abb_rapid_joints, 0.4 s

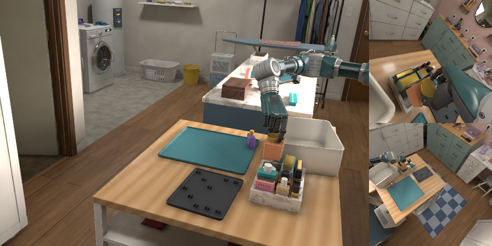R joints 90 95 -88 88 120 -70 -55, 406 -479 168, 1 2 -100, 72 70 2, 29, tips 16 16 124, 15 76 125, 7 45 63, -10 43 55, -22 42 51. Torso joints 661. Base. Camera 1447 -127 618, -77 -53 -37, -58 81 4
MoveAbsJ [89.9,94.6,-88.1,88.4,120.1,-69.9,-55.0], vmax, fine, tool0;
g_MoveTo 29.3;
Set_thumb [15.9,16.3,124.4];
Set_index [14.9,76.2,125.3];
Set_middle [6.6,45.1,62.5];
Set_ring [-10.3,42.8,55.4];
Set_little [-22.1,42.1,50.6];
Set_torso [661.1];
Set_base [0.0,0.0,0.0];

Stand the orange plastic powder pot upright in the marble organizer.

MoveAbsJ [89.0,95.0,-89.4,89.0,120.7,-68.2,-57.7], vmax, fine, tool0;
g_MoveTo 14.5;
Set_thumb [17.9,42.1,118.4];
Set_index [18.2,51.0,119.3];
Set_middle [6.5,44.6,63.3];
Set_ring [-10.5,42.7,55.5];
Set_little [-21.7,42.1,50.5];
